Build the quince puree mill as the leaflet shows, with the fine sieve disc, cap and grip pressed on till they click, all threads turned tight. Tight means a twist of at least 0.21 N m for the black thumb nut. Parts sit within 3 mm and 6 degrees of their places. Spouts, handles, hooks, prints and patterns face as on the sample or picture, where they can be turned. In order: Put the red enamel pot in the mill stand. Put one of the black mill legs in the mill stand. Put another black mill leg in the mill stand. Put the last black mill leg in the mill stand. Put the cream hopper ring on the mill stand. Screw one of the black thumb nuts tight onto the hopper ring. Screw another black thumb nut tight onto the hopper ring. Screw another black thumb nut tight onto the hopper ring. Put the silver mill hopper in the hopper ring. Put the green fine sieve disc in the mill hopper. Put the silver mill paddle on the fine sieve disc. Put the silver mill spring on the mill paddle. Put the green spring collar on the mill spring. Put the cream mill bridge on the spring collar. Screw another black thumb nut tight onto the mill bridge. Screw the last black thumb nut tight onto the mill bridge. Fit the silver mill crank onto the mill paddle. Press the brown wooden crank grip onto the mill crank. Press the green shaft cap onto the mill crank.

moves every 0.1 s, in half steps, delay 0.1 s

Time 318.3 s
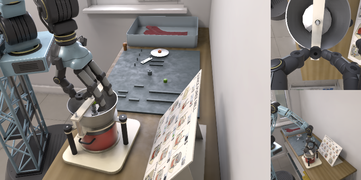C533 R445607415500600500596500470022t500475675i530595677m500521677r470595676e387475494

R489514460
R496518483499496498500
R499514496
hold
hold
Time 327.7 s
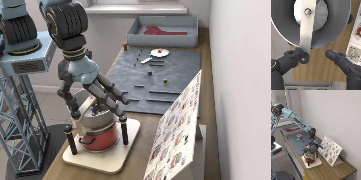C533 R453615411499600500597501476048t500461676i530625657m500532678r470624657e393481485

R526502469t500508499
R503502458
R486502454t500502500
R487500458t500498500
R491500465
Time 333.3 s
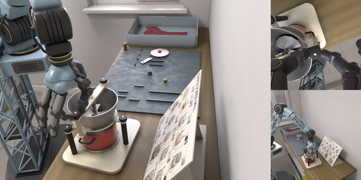C533 R443617407499600500428499430021t500475675i530595676m500519677r470594676e406482494

R501498502500552500500
R501498502500546500500
R501498502500544500500
R501498502500540500500
R503498500500538500500
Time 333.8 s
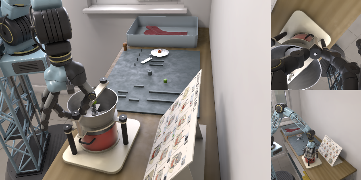C533 R443617407500600500405499470021t500475675i530595676m500520677r470594676e409482496

R500498500500536500500
R500498500500534500500
R501498502500532500500
R501498502499532498500
R503498500499530498500
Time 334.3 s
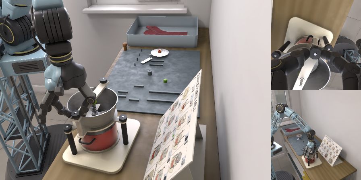C533 R443617407499600500400499501021t500475675i530595677m500520677r470594676e412484498

R502498499500528500500
R502498499500522500500
R500498500500514500500
R500498500500510497500
R502498499502510499500
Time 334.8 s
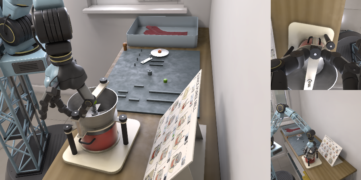C533 R443617407499600500402499521021t500475675i530595677m500520677r470594676e414484500

R502498499500512500500
R502498499500512500500
R500498500499510498500
R500498500499510498500
R501498502500512500500
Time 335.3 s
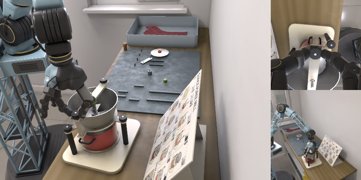C533 R443617407499600500404499529022t500475675i530595677m500520677r470594676e415484500

R502498499500512500500
R502498499500512500500
R500498500499510498500
R500498500499512498500
R500500500500500500500
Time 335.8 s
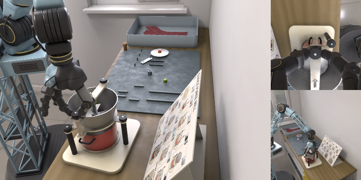C533 R443617407499600499407499536022t500475675i530595677m500520678r470594676e416485500

hold
Ri500499500m500453472
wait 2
Rt500530486m500455473
Rt500515494m500476490
R500498500500502497500t500499500m500499500
Rm500500501
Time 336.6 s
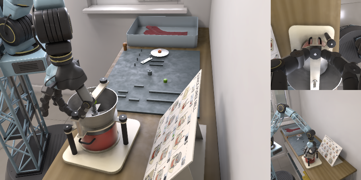C533 R443617407499600500406499535022t500475675i530594677m500520678r470594676e416485500

Rm500500499
R500498500500502500500t500500499m500500499
R500496500t500499500i500502499m500501499r500502499
R500494500t500495500i500506497m500505500r500506498
Rt500494501i500516491m500507500r500515492
